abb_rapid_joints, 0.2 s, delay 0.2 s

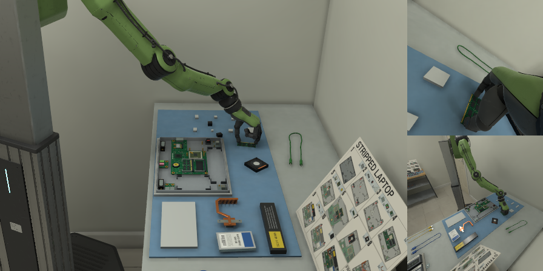R joints 12 36 43 -44 69, 401 -599 23, -2 -1 -100, 28 -96 0, 30, tips 15 16 124, 15 78 125, 7 43 74, -10 40 66. Torso joints 886. Base. Camera -1192 -1083 978, 80 33 -49, 40 -92 4
MoveAbsJ [11.9,35.7,42.7,-43.6,69.5], vmax, fine, tool0;
g_MoveTo 29.9;
Set_thumb [14.9,15.7,124.3];
Set_index [14.6,77.9,125.1];
Set_middle [6.5,43.3,74.5];
Set_ring [-9.7,40.0,66.4];
Set_torso [886.0];
Set_base [0.0,0.0,0.0];

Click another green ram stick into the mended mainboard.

MoveAbsJ [12.4,35.5,41.2,-42.2,69.5], vmax, fine, tool0;
Set_thumb [14.9,16.0,124.3];
Set_index [14.6,77.7,125.0];
Set_middle [6.5,43.3,73.7];
Set_ring [-9.7,40.0,66.5];
Set_base [0.2,0.0,0.0];
